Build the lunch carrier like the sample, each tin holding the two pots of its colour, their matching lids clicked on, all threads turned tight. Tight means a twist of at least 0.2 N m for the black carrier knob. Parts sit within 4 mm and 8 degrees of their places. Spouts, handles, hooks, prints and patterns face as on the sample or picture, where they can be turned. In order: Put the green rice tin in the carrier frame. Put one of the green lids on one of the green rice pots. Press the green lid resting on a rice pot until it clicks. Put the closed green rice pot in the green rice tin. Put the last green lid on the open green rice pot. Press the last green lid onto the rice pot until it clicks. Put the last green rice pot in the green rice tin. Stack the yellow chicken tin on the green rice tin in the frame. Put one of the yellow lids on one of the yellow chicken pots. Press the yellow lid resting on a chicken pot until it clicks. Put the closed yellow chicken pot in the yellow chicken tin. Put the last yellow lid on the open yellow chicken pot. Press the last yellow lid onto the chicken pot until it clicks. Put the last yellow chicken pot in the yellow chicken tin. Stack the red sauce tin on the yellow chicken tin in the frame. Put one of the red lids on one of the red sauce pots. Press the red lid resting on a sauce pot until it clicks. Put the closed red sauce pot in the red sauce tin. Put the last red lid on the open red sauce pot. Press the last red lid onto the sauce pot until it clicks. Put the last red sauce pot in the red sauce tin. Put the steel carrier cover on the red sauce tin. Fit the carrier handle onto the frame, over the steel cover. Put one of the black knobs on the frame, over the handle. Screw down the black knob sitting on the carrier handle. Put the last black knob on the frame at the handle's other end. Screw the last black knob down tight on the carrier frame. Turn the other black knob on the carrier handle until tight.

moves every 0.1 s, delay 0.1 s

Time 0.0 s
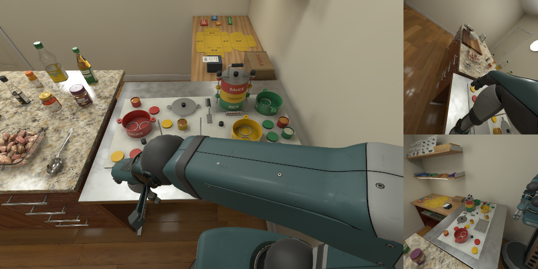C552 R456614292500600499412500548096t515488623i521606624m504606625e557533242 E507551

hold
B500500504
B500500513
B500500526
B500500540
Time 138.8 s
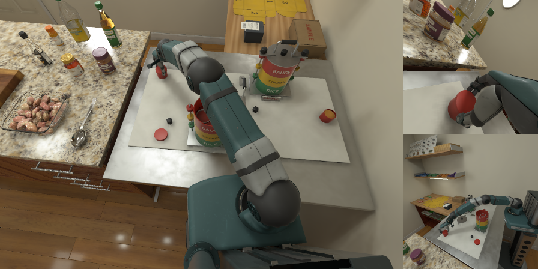C563 R445675435498600504455495589053t515512625i524581626m506581625e500591335 E496562

hold
hold
R500501500t502513499
hold
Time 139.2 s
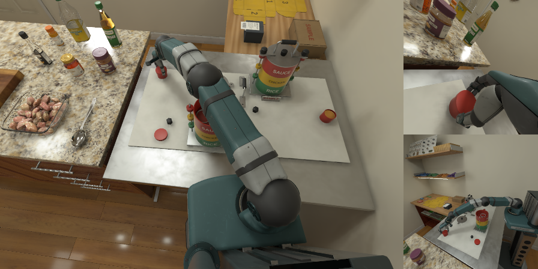C563 R444676435500600500455500589053t515512625i524581626m506581625e499596336 E496562

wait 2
R500500500t501507500i499497500m500497500
R500499500t499500500i500499500m500499500
Rt500498500i500502500m500502500
R500498500t500496500i500504500m500504500
R501493499t500495500i500506500m500506500
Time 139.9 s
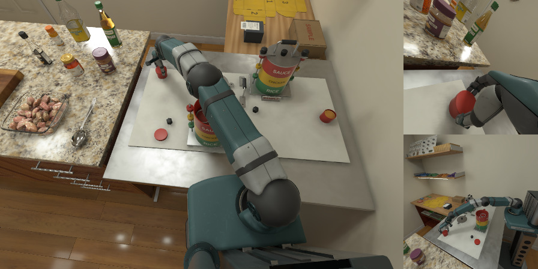C563 R444676435500600500455500589056t515510625i524581626m506582626e499596336 E496562

R502487497
R506488490t500498500
R510494482
R511501480
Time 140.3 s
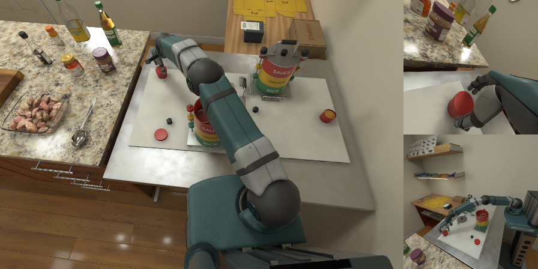C563 R445672434500600500455500589066t515506625i524587626m506587626e500590335 E496562

R509504482
R505507490
R502508496
R501509500
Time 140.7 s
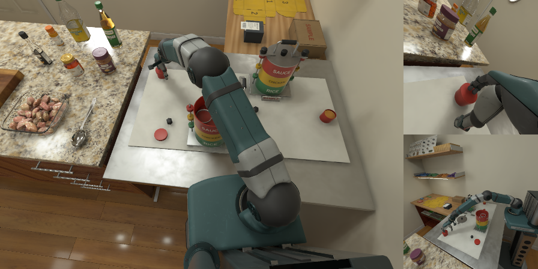C563 R449673427500600501455499589066t515506625i524587626m506588626e501581332 E496562

R501512500
R500514500
R501516499
hold
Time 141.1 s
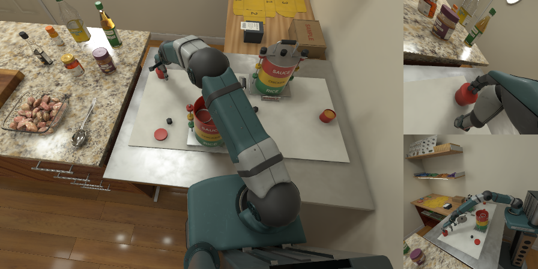C563 R448674428499600503455497589065t515506625i524586626m507587625e501582333 E496562

hold
R501511499i500501500
R501507499
R501504500i500501500
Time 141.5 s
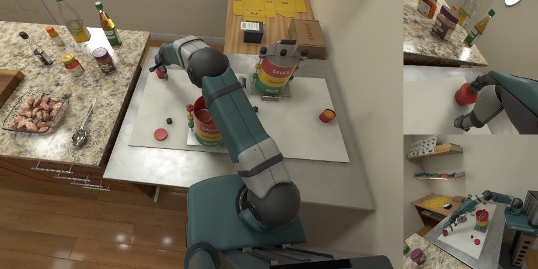C563 R448674428498600504455496589066t515506625i524587625m506587625e501581333 E496562

R500501500i500501500
R500498499
R500496501t500499500i500502500m500502501
R496493508i500501500m500502501
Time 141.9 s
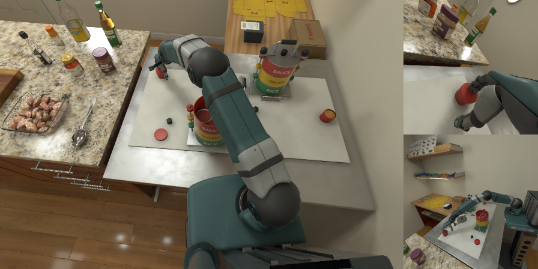C563 R449674427499600501455499589067t515506625i524588625m506588625e501581332 E496562

R492493516m500501500
R489495521
R489499520
R493500513
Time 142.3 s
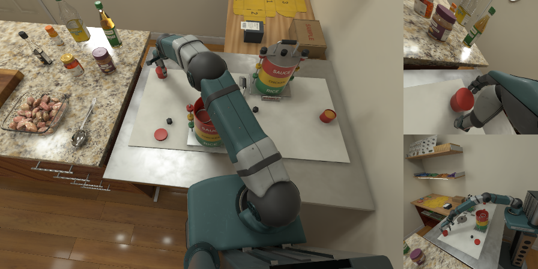C563 R446671432500600500455500589068t515505625i524589625m507589626e500587334 E496562

hold
R500499501
hold
hold
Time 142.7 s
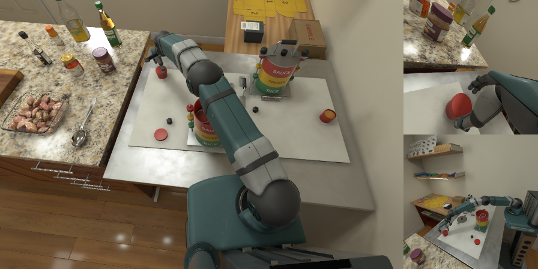C563 R444671436500600500455500589068t515505625i524589625m507589626e499594336 E496562

hold
hold
R500507500
R500513500
R500515500
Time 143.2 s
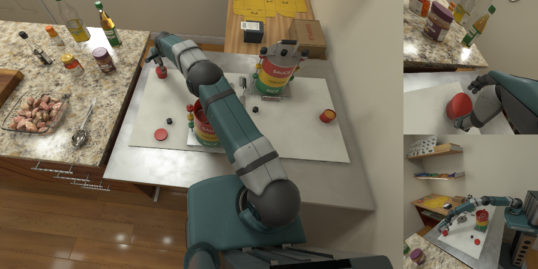C563 R444673436500600500455500589068t515505625i524589625m507589626e499594336 E496562

R500511500t500504500i500495500m500495500
R501507499
R500503500i500495500m500495500
Rt500503500i500495500m500495500
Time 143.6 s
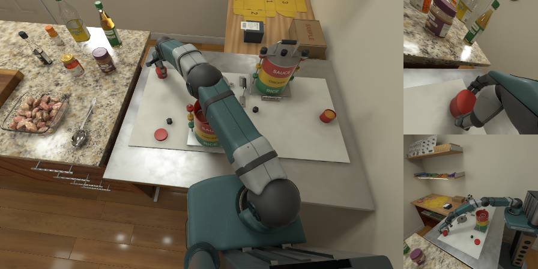C563 R445677435500600500455500589061t515508625i524584625m506585626e499597336 E496562

Rt500503500i500495500m500494500
Rt500503500i500495500m500494500
Rt500499500i500499500m500499500
Rt500505500i500499500m500498499
Rt500510499i499497499m500497498
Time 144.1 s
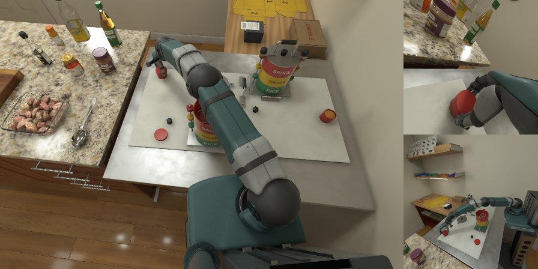C563 R444677436500600500455500589056t515509625i524580626m506580626e499597336 E496562

Rt501513499i499495500m500495499
Rm500495499
Rt501512499i500493500m500492499
hold
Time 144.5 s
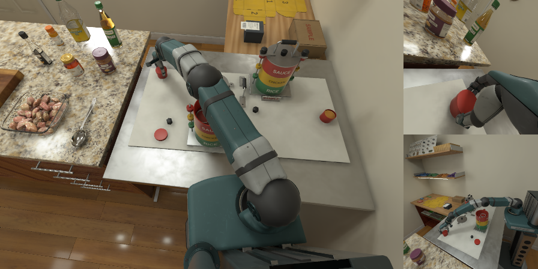C563 R444677436500600500455500589053t515511624i524580626m506580625e499597336 E496562

Rt500512499
R501499500i499493499
R501492500
R500484500
R500481499
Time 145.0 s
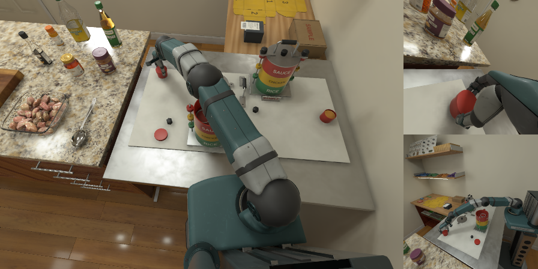C563 R445675436500600500455500589053t515511624i524579626m507579625e499597336 E496562

R500484499
R500489500
hold
hold
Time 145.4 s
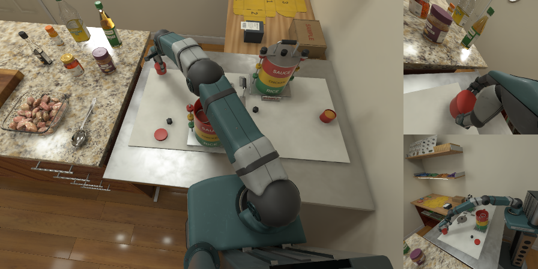C563 R445670436500600500455500589053t515511624i524579626m507579625e499593336 E496562

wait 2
R500493500
R500487500
R500487500
R501492500
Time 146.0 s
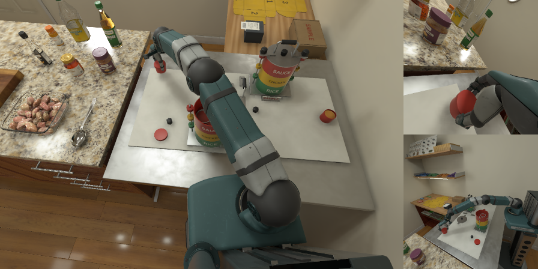C563 R444667436500600500455500589053t515511624i524579626m507579625e500591335 E496562

hold
hold
hold
B500500496
B500500485
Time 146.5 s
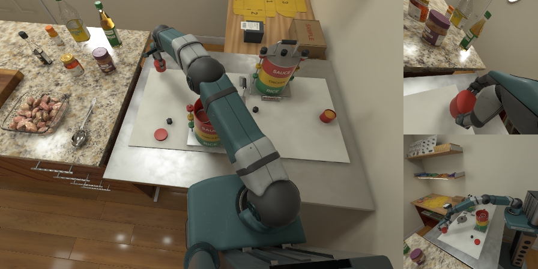C563 R445665436500600500455500589053t515511624i524579626m507579625e500590335 E496562

B500500468
R502500501 B500500451
B500500439
R501499500 B500500431
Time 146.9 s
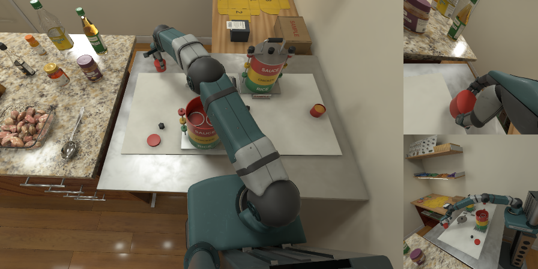C563 R445666436500600500455500589053t515511624i524579626m507579625e498590334 E496562

R501499500 B500500427
R501499500 B500500428
B500500434
B500500444
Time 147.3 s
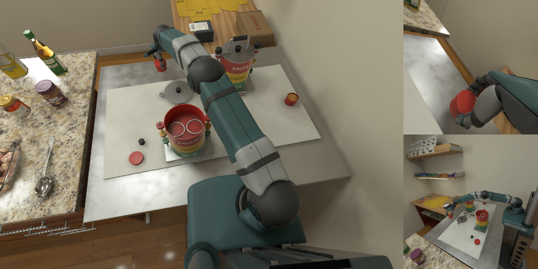C563 R445666436500600500455500589053t515511624i524579626m507579625e498590334 E496562

R499499499 B500500457
B500500474
R499500499 B500500492
R498500499 B497500512
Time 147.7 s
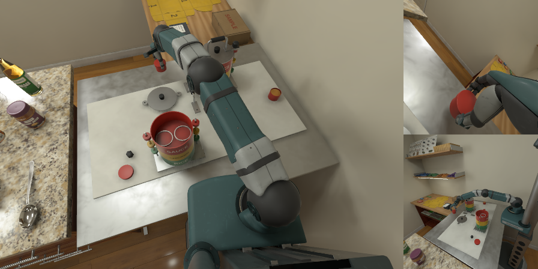C563 R445666436500600500455500589053t515511624i524579626m507579625e499590335 E496562

B491500531
R499498498 B484499549
R499498497 B480499562
R499498498 B478499569
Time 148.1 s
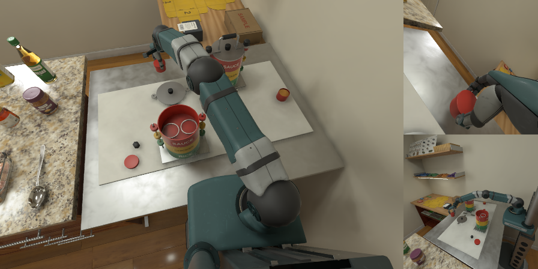C563 R444666435500600500455500589053t515511624i524579626m507579625e502590337 E496562

R500500500 B479499568
B481499562
B484499550
R501500501 B489499532
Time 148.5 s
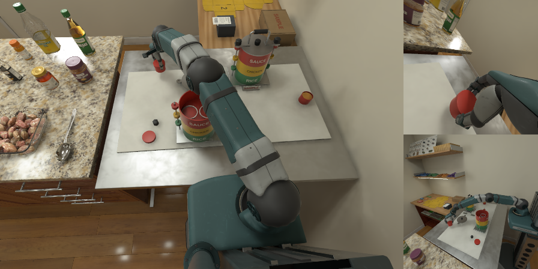C563 R444665435500600500455500589053t515511624i524579626m507579625e501590337 E496562

R502499501
R503500502
hold
hold
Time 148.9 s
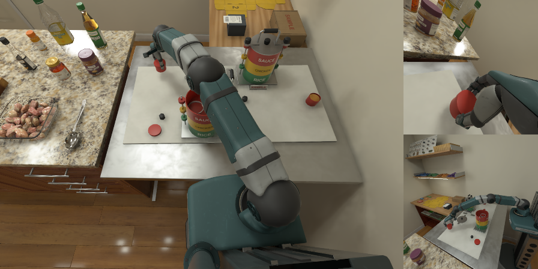C563 R445666435500600500455500589053t515511624i524579626m507579625e500590335 E496562

hold
hold
hold
hold
